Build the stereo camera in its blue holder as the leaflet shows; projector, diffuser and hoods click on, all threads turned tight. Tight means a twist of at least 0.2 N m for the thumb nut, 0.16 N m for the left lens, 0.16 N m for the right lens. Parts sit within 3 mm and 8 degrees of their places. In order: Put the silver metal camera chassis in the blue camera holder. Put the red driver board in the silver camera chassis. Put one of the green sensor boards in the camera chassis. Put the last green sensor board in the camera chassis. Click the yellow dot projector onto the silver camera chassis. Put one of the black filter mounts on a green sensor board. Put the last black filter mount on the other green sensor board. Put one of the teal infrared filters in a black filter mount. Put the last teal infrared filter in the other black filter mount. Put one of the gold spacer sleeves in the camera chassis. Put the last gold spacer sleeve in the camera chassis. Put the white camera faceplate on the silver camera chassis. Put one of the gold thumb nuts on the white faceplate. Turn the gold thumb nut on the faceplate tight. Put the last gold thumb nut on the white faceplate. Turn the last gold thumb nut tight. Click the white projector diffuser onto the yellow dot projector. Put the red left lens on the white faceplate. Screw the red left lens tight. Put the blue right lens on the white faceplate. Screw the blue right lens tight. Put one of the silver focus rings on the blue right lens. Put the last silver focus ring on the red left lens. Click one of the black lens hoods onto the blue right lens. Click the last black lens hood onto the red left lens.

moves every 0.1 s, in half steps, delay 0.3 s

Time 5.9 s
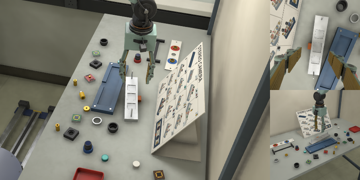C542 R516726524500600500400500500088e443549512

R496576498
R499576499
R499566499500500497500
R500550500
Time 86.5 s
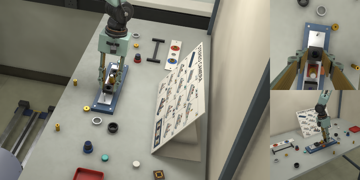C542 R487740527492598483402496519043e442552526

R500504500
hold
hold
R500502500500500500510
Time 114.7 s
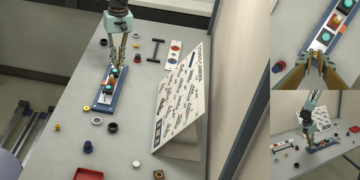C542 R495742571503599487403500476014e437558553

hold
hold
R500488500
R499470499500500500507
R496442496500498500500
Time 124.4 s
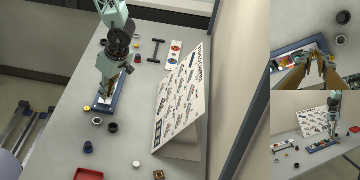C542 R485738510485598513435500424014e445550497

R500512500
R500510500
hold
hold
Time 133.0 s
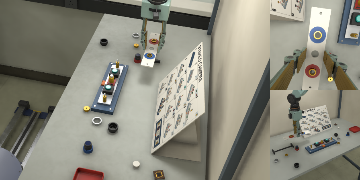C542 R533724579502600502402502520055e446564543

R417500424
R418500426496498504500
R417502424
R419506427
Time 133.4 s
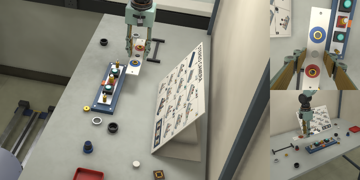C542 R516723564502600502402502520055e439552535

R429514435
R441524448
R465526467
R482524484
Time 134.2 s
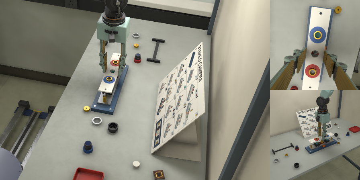C542 R490729540501600500402501519055e433542524

hold
R500504500
R500508503
R500512503
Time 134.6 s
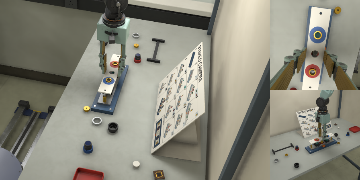C542 R490730540500600500402500519055e433543524

R499510501501500499500
R500512500
R500510500
R500512500
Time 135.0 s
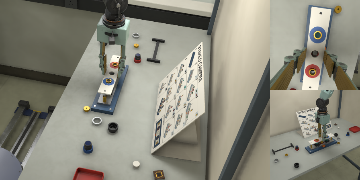C542 R490731541500600500402500519055e434544525

R500510500
R500510500
R500510500
R500512500
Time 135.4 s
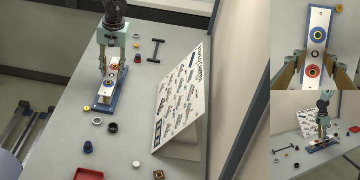C542 R490734540500600500402500519055e436545525

R500512500
R500508500
hold
hold
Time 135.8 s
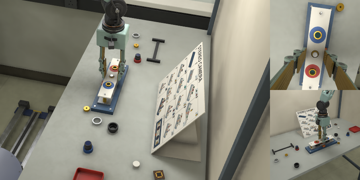C542 R490737540501600500402501519055e437547525

hold
R500502500500500500510
hold
hold
hold
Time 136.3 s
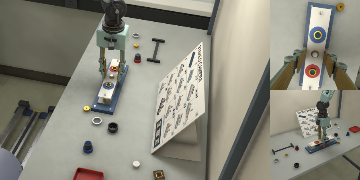C542 R490737540501600500402501519055e438547525

R500498500
hold
hold
hold
R500488500
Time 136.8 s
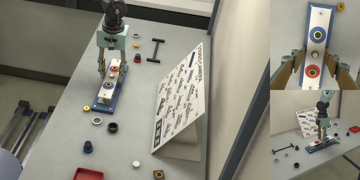C542 R490737540501600500402501519065e438547525

R500476500500498500477
R497468497501488501500
R496470493501478501500
R492476486500468500500
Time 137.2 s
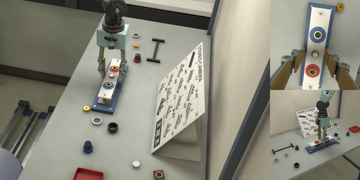C542 R490736540501600500402501519065e437547525

R487482480500462500500
R484486474501460501500
R483488472501462501500
R483492472501462501500
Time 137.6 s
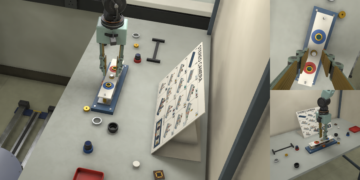C542 R488730539501600501400501501042e433542523

R483496472501462501500
R481496471501462501500
R481496471501462501500
R483496472499462501500
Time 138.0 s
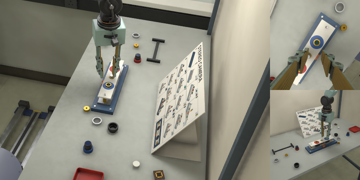C542 R485728533500600502404501473042e431539518

R483498472499462501500
R483500472500462503500
R483500470500462503500
R481500471500462503500
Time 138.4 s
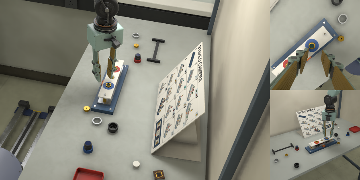C542 R481727527499600503415501447042e430537514

R480498472500462500500
R483502472500462500500
R483502472500462503500
R483500472500462503500
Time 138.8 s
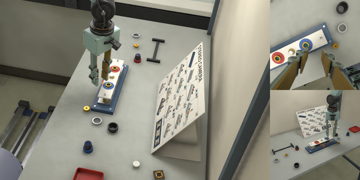C542 R477727521497600503433500426042e429536510

R481500471500462503500
R480502472499462501500
R483504472499462501500
R483504472499462501500
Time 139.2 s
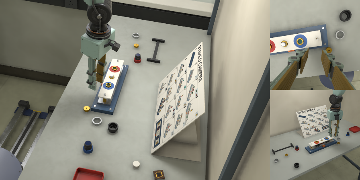C542 R474727516496600503453501412042e429535507

R483504472499462501500
R483506472499462501500
R483508472497462503500
R485510475497466503500
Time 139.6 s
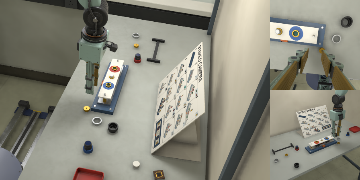C542 R470728509495600502483501401042e428535503

R488512484499472501500
R492512488499482501500
R495512491499490501500
R499508496
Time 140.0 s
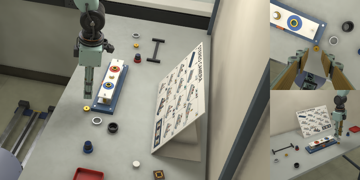C542 R467730504494600500509500400042e429535501

hold
hold
R499512501
R499528501
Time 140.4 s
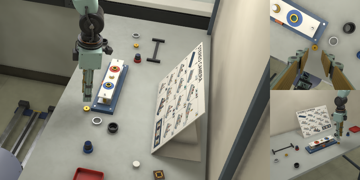C542 R466731503493600499516500401042e431536500

R500554500
R500570500
R500572500
R500560500
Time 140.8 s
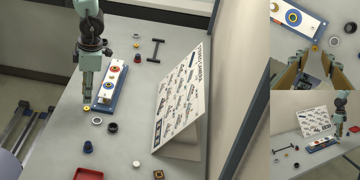C542 R466735503493600499516500401042e433538501

R500540500
R500526500
hold
hold
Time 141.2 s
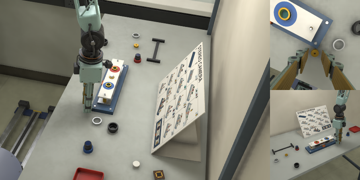C542 R466749503493600499516500401042e444549502

hold
R500500500500500500460
R500502500500500500460
R500500500500500500460
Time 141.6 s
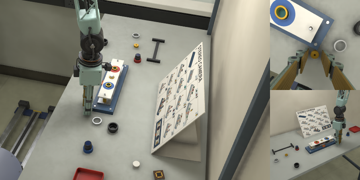C542 R466751503493600499516500401042e446552502

R500500500500500500461
hold
hold
hold
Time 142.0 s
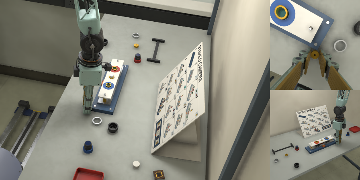C542 R466751503493600499516500401025e446552502

hold
R500488500
R500472500500498500500
R500454500500490500500
R503446500500482500500
R504442502501472501500
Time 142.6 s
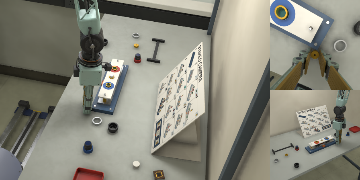C542 R466751503493600499516500401025e446551502

R508442503500464503500
R513446505500462503500
R519448509499462501500
R529458514500462500500
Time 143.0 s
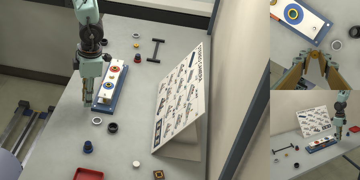C542 R466740503494600498528500404025e437543501

R539468519500460500500
R549484520500460500500
R551496523500462500500
R547502522500466500500
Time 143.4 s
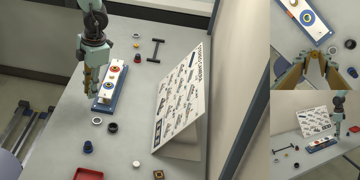C542 R470729505494600496554500416025e430536503

R539506519500470497500
R526508511500480497500
R517510506500490497500
R508508503
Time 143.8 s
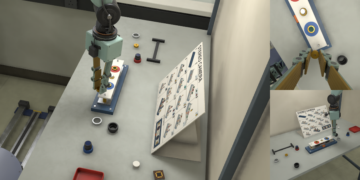C542 R480727509494600495575501433025e432538507

hold
R500500500501500499500
hold
hold
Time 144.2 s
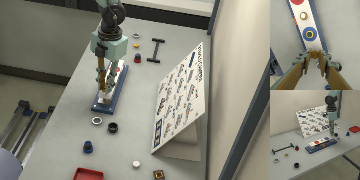C542 R484729511495600494581500441025e434540508

hold
R499504499
R499508499
R500512500
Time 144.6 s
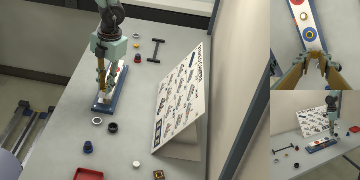C542 R484729511496600495581500441025e434540508

R500512500
R500512500
R500512500
R501510501
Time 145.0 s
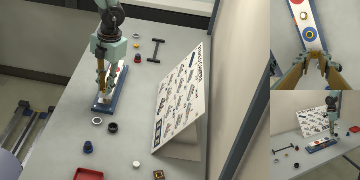C542 R484731511496600495581500441025e435541508

R500512500
R500508500
hold
hold
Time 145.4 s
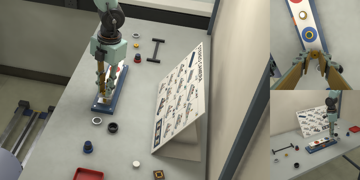C542 R484733511496600495581500441025e437543508

R500502500500500500511
hold
hold
hold
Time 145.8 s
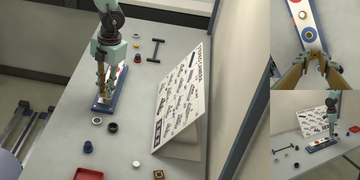C542 R484734511496600494581500441025e437543508

R499500501501500499500
R497502500509500495500
R497502497512500492500
hold
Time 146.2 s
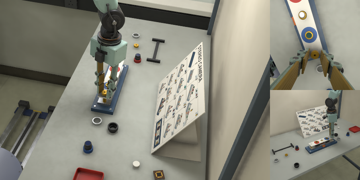C542 R484734511496600495581500441036e437543508

R501500499503500497500
hold
hold
R500500500500466500500
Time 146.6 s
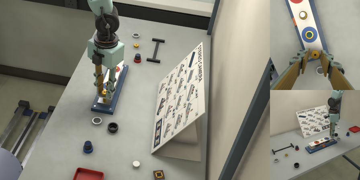C542 R484735511500600500581500441036e437542505

R500500500500432500500
R500500500500416500500
R500500500500414500500
R500500500500414500500
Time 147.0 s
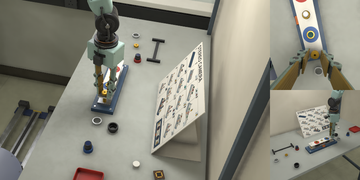C542 R484735510500600500589500454036e437542505

R500500500500416500500
R500500500500416500500
R500500500500416500500
R500500500500416500500
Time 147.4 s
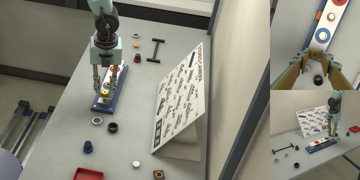C542 R484735510500600500600500507036e437542505

R500500500500416500500
R500500500500416500500
R500500500500416500500
R500500500500416500500
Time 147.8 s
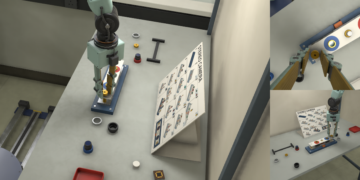C542 R484735510500600500572500569036e437542505

R500500500500434500464
R500500500500466500500
hold
hold
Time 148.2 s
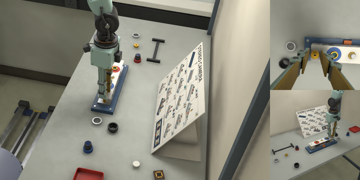C542 R484735510500600500520500598036e437542505

hold
hold
hold
hold
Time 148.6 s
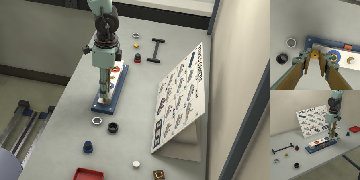C542 R484735510500600500512500599025e436542505

R500500500500534500500
R500500500500568500500
R500500500500584500500
R500500500500584500500
R500500500500586500500
R500500500500584500500
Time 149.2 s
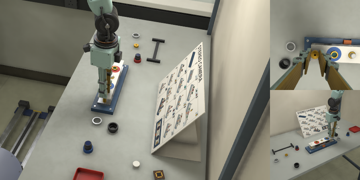C542 R484735510500600500535500594024e437542505

R500500500500584500500
R500500500500584500500
R500500500500584500500
R500500500500584500500
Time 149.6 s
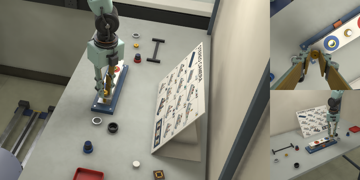C542 R484735510500600500579500562024e437542505

R500500500500584500500
R500500500500584500500
R500500500500584500500
R500498500500584500500
